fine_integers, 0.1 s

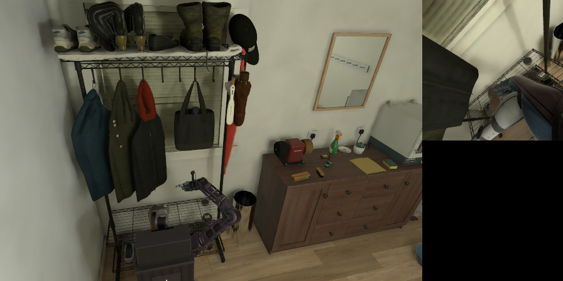R 397 -140 472, 29 90 -33, 69 -43 -58, 81, tips 13 -10 103, 18 89 104, 3 90 105, -11 90 102, -24 88 86. Camera -880 10 1561, 84 -23 -50, -24 -97 4
39744,-13988,47203,-19029,-5959,-8121,8060,1259,-1037,10329,1775,8899,10427,331,8962,10528,-1054,8990,10218,-2366,8785,8576

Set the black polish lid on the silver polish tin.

43455,-16839,47100,-15965,-301,-8685,8060,1252,-1034,10330,1776,8898,10428,330,8961,10529,-1056,8989,10218,-2366,8784,8577
